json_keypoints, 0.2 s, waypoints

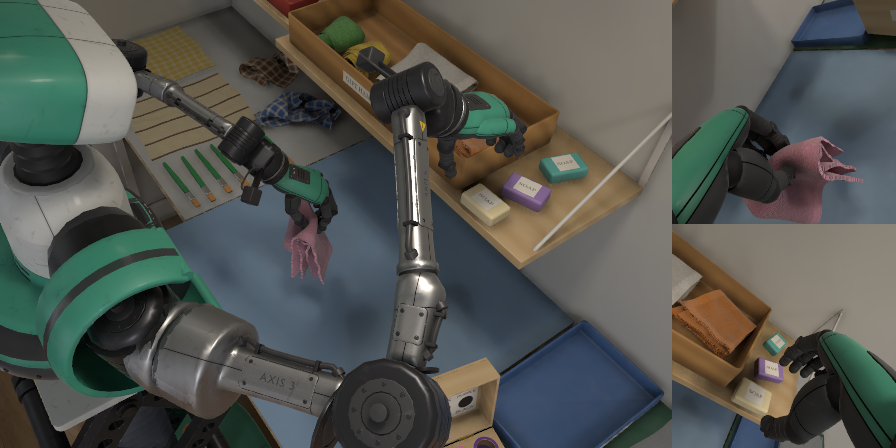R 500 -222 503, 21 -1 -98, 98 -1 21, 61, tips 15 9 124, 21 85 125, 4 85 125, -13 86 121, -28 88 109. L 386 20 203, 1 -1 -100, -84 54 -2, 8, tips 13 -39 122, 21 -61 125, 4 -62 125, -13 -59 122, -27 -59 109. Base. Camera -26 -653 1092, 38 55 -75, 83 -56 1
{"right": {"points": [474.4, -221.5, 620.4, 459.8, -222.0, 494.5, 539.4, -222.6, 511.6], "thumb": [14.7, 8.7, 124.1], "index": [21.2, 85.3, 125.4], "middle": [3.8, 84.9, 125.5], "ring": [-12.6, 85.8, 121.2], "little": [-27.6, 87.9, 109.2]}, "left": {"points": [384.3, 20.7, 323.3, 374.2, 27.1, 203.1, 397.6, 12.1, 203.5], "thumb": [13.5, -38.9, 122.4], "index": [21.3, -61.2, 125.0], "middle": [3.7, -62.2, 124.8], "ring": [-12.8, -58.6, 122.1], "little": [-27.4, -59.4, 109.1]}, "base": [0.0, 0.0, 0.000]}

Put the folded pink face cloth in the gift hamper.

{"right": {"points": [474.3, -221.5, 620.4, 459.5, -222.1, 494.5, 539.4, -222.7, 511.7], "thumb": [14.8, 9.2, 124.1], "index": [20.5, 85.2, 125.4], "middle": [4.5, 84.9, 125.5], "ring": [-12.5, 85.2, 121.3]}, "left": {"points": [385.3, 20.9, 366.8, 383.1, 22.7, 246.4, 401.0, 13.7, 247.6], "thumb": [17.4, -55.3, 115.9], "index": [20.7, -50.0, 121.1], "middle": [3.9, -57.7, 123.2], "ring": [-12.7, -57.6, 121.8], "little": [-27.3, -58.6, 109.1]}, "base": [-0.1, 0.0, 0.000]}
